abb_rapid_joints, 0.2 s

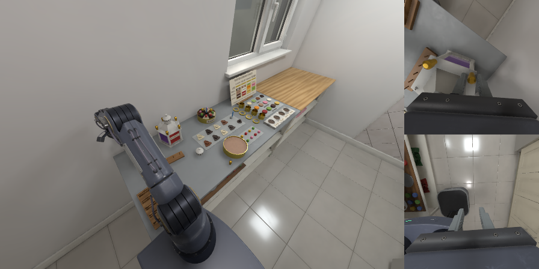R joints -27 -10 -30 118 -27 72 6, 301 -308 314, 0 0 -100, 0 -100 0, 35. L joints 88 39 -11 56 9 66 109, 31 773 154, 0 0 -100, -44 90 0, 27. Torso joints 561. Base. Head 47 46. Camera 25 61 796, 47 51 -72, 74 -68 0
T_ROB_R: MoveAbsJ [-26.7,-10.4,-29.5,118.3,-26.6,71.8,6.2], vmax, fine, tool0;
T_ROB_R: g_MoveTo 35.4;
T_ROB_L: MoveAbsJ [87.8,38.7,-10.9,56.3,9.3,65.6,108.7], vmax, fine, tool0;
T_ROB_L: g_MoveTo 27.0;
Set_torso [560.8];
Set_base [0.0,0.0,0.0];
Set_head [47.3,46.0];

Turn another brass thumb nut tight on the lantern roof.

T_ROB_R: MoveAbsJ [-26.7,-10.4,-29.6,118.3,-26.6,71.8,6.1], vmax, fine, tool0;
T_ROB_L: MoveAbsJ [85.6,39.2,-15.6,56.1,12.9,66.0,129.4], vmax, fine, tool0;
T_ROB_L: g_MoveTo 9.9;
Set_base [-0.2,0.1,0.0];
Set_head [47.2,46.0];
